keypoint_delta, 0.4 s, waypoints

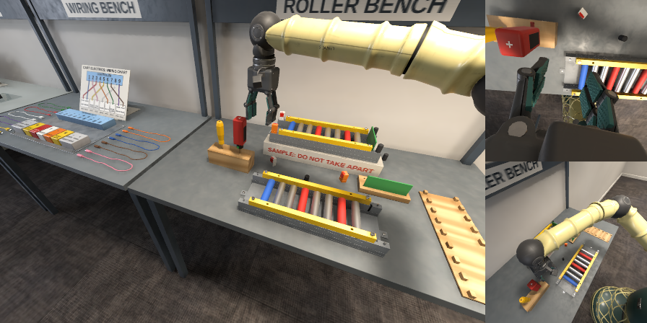R 60 272 609, 0 100 -1, 82 0 -57, 62. Base. Camera 541, 0 61 80, 100 0 0

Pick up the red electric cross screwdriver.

R435504568492500485507499513 B500500500
